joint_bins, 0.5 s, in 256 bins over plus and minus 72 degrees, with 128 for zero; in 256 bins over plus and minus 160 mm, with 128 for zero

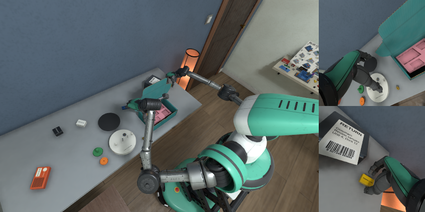R joints 84 22 -68 48 -125 58 -156, 744 -177 26, -1 0 -100, 100 6 -1, 44, tips 12 2 124, 21 61 126, 4 61 125, -10 40 66, -21 39 60. L joints 58 51 -15 113 55 -105 28, 515 300 219, 0 0 -100, -100 0 0, 96, tips 15 12 123, 21 -106 124, 4 -106 125, -13 -107 122, -28 -104 102. Torso joints 218. Base. Camera 132 600 904, 40 -49 -78, -63 -77 15

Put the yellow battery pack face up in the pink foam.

127 127 127 126 128 126 128 112 128 132 128 128 128 128 128 127 128 128 128 128 128 128 128 128 128 128 128 128 128 128 255 128 128 128 128 128 128 128 128 128 128 128 128 128 128 128 128 128 128 128
